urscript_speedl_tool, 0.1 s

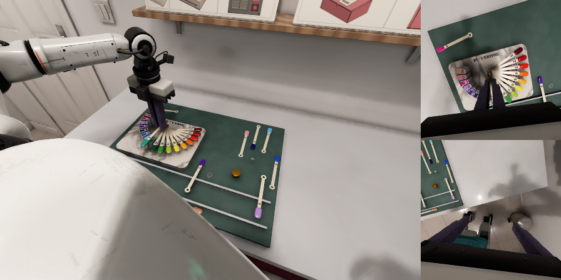R 286 200 1, 0 100 0, 73 0 -69, 128. L -170 421 480, 0 100 0, 90 0 -44, 8. Base. Camera 501, 0 72 69, 100 0 0

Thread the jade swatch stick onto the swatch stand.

speedl(in_tool([0.000, 0.000, 0.000, 0.00, 0.00, 0.00]), a=5) # right
rq_move(0) # right
speedl(in_tool([0.000, 0.001, 0.048, 0.00, 0.00, 0.00]), a=5) # left
rq_move(219) # left
set_base([0.000, 0.000, 0.00])
